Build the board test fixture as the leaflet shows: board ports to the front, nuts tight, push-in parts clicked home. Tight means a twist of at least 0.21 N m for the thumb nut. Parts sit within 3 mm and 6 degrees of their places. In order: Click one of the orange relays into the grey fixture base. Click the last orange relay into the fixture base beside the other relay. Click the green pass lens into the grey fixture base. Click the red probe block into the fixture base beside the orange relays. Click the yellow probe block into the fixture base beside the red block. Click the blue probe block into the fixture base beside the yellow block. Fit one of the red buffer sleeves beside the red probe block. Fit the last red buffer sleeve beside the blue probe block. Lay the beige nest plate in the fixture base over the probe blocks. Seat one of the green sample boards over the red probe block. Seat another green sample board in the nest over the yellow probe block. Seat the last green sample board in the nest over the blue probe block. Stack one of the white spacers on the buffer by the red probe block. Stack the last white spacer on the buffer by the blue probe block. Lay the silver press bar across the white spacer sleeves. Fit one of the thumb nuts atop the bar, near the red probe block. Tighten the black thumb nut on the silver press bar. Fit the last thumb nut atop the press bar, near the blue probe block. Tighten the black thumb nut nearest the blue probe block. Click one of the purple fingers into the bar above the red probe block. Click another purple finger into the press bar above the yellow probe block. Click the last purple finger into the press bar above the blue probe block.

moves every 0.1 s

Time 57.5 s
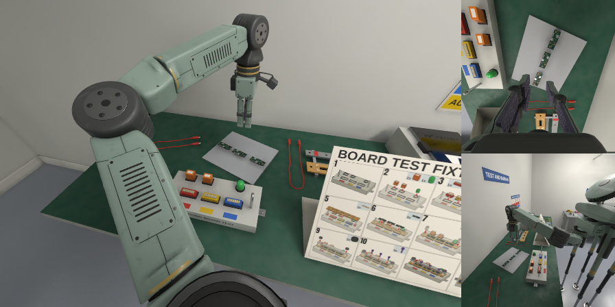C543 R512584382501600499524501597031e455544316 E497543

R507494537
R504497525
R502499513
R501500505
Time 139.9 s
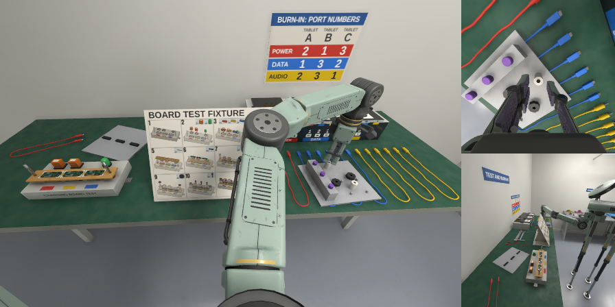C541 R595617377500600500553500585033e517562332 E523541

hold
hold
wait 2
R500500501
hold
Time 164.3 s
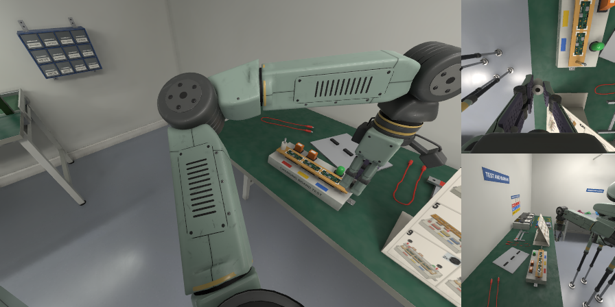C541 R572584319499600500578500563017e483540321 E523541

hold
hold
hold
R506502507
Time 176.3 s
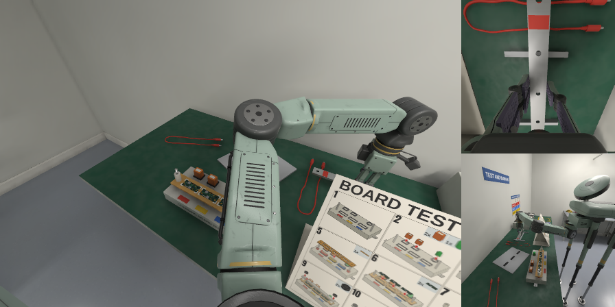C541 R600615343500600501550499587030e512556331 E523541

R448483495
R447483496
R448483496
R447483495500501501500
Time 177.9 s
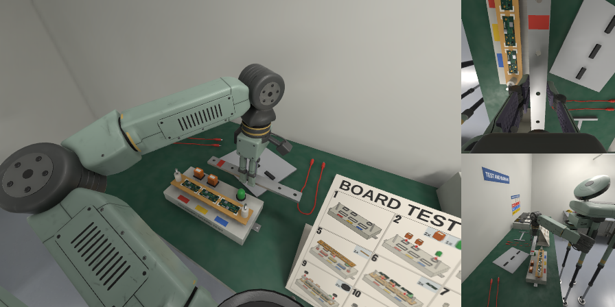C541 R511596335500600501550499586030e435554293 E523541

R446498496499501501500e474496454
R446498495e478496454
R449499495e481502458
R455503496e486497460
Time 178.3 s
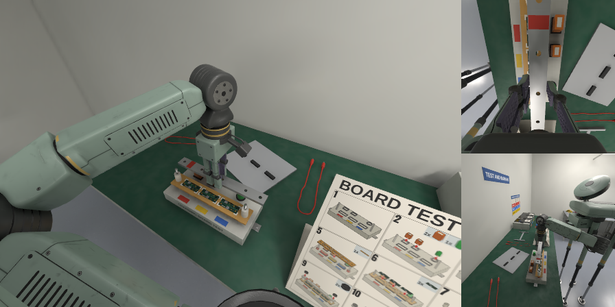C541 R489596333500600500551500586030e425555275 E523541

R470509498e492494471
R485513499
R496510500
hold
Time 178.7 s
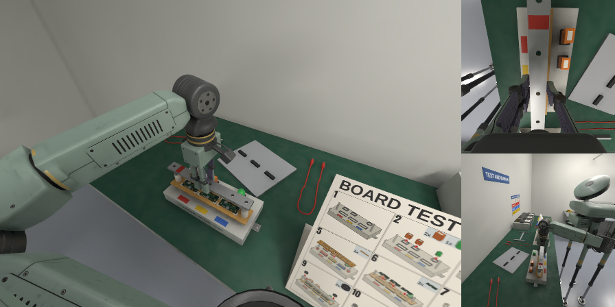C542 R482600333499600500551500586030e423555267 E523541

hold
hold
hold
R500500503
R499500505500501500500
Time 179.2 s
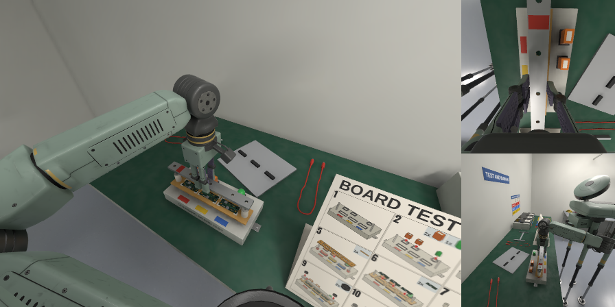C541 R482600334499600500551500586030e423555267 E523541

R499499504
R500499502
hold
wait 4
R500503499
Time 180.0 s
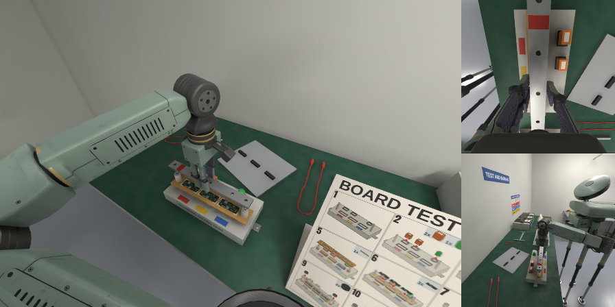C541 R482600334499600500552500585030e423555268 E523541

R500506499
R499507499
R500506499
R500503500
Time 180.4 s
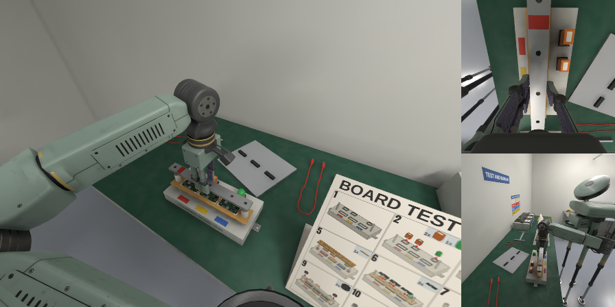C541 R482603334499600500552500585030e423556268 E523541

R500501500
hold
hold
hold
R500503500
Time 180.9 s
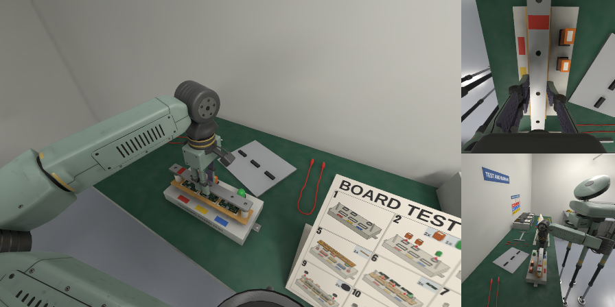C541 R482603334499600500552500585030e423556268 E523541

R500506500
R500508500
R500508500
R500507500
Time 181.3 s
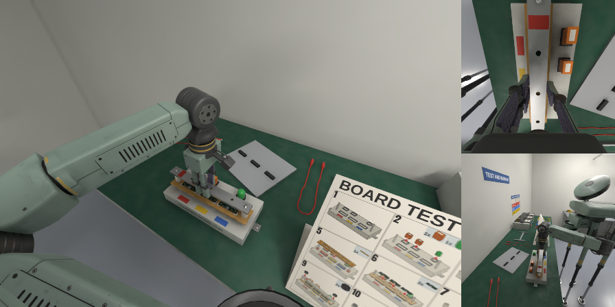C541 R482607334499600500552500585030e422558268 E523541

R500505500
hold
hold
R500501500501500500510
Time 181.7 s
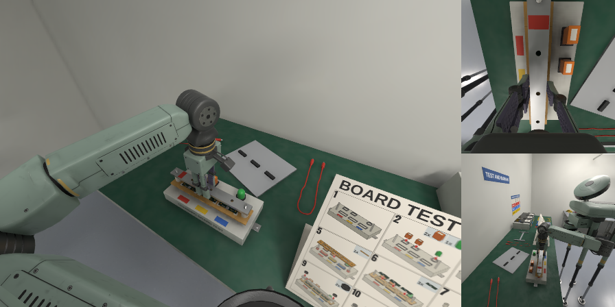C541 R482608334500600500552500585030e422559268 E523541

R500501500501500500508
hold
hold
hold
hold
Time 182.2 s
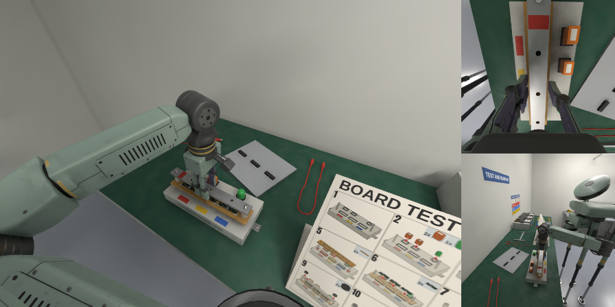C541 R482608334500600501552499585038e422559268 E523541

R500488499500499500500
R499476497500497500500
R497466489500490500500
R495463480499483500503
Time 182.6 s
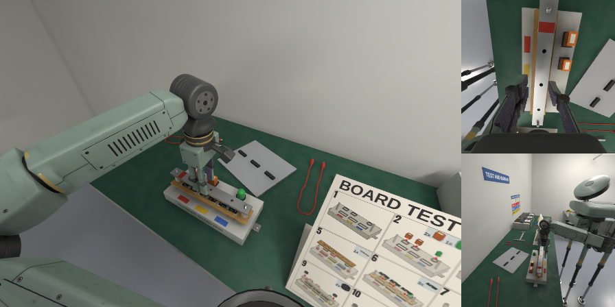C541 R482597331499600501543499590038e423554265 E523541

R494465476500479500500
R494471476500479500503
R495480481499484500500
R496487487499489500500e500496488
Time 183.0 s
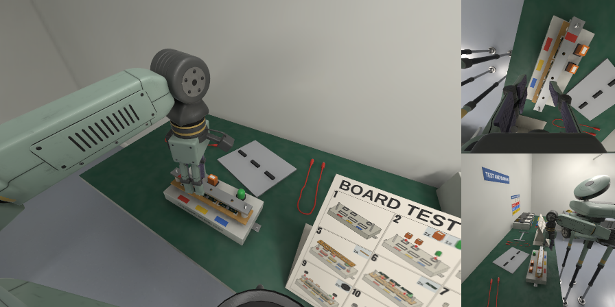C541 R479586322499600501518499598042e423547255 E523541

R498493494e499501496
Re499502500
hold
R500501500500499500500
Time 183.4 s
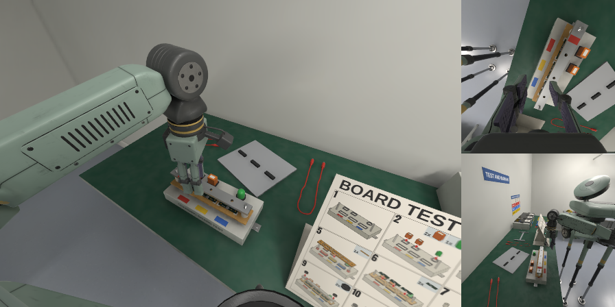C541 R479585321499600501516499599042e423547254 E523541

hold
hold
hold
Re497509506
Re495515510
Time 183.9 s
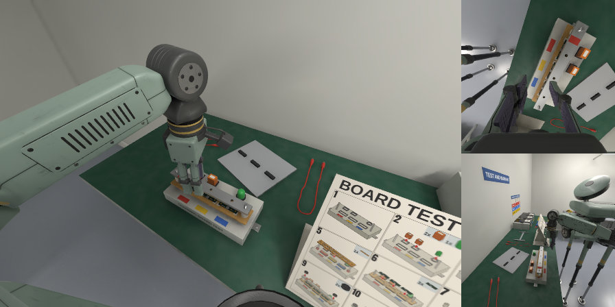C541 R479585321499600501515499599042e423548255 E523541

hold
hold
hold
B499499499
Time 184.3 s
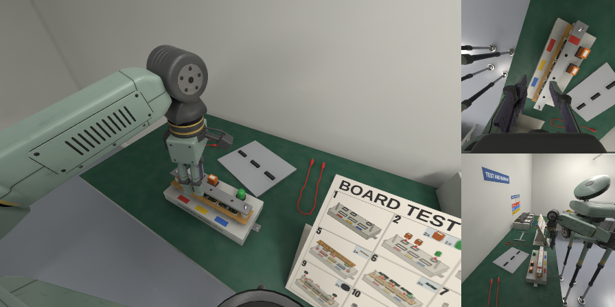C541 R479586321499600501515499599042e422551256 E523541

B497497494
B494492484
B491486473
B487481464
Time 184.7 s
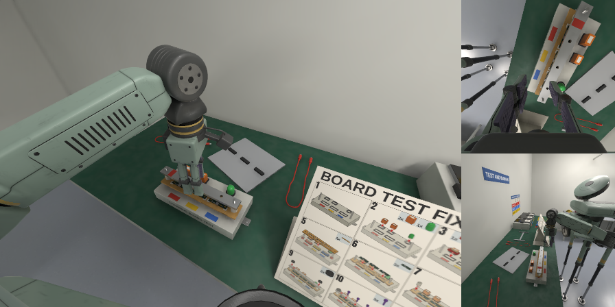C542 R479586321499600501515499599042e420551256 E523541

B483477454
B480473446
B477469438
B475466433
